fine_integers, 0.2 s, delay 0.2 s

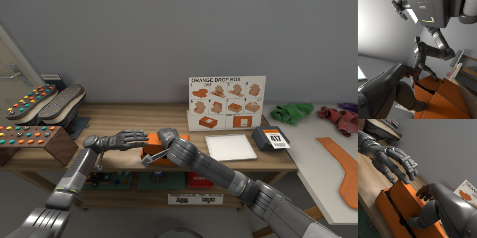R 447 67 910, 26 12 -96, 88 38 29, 63, tips 15 8 125, 21 86 126, 4 85 125, -12 86 122, -28 87 109. L 442 156 918, 22 -92 -33, 38 39 -84, 86, tips 10 -2 124, 21 -103 125, 4 -103 125, -12 -104 122, -28 -103 103. Base. Head 0 42. Camera 87 2 1408, 73 0 -69, 0 -100 0
44674,6706,90952,16307,24699,3661,6255,1462,820,12457,2081,8609,12555,416,8542,12514,-1233,8604,12187,-2773,8744,10925,44203,15604,91837,2779,22549,-15108,8625,1011,-187,12448,2127,-10307,12514,364,-10318,12527,-1228,-10397,12160,-2762,-10265,10321,0,0,0,19,7315

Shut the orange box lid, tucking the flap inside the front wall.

44416,6529,90255,15880,24973,3856,4728,1676,1120,12357,2106,8476,12534,406,8480,12523,-1230,8621,12188,-2763,8743,10926,44152,15381,91484,2715,22602,-15210,9309,1825,448,12376,2121,-10301,12517,369,-10338,12525,-1222,-10428,12150,-2763,-10284,10319,0,3,0,21,7314
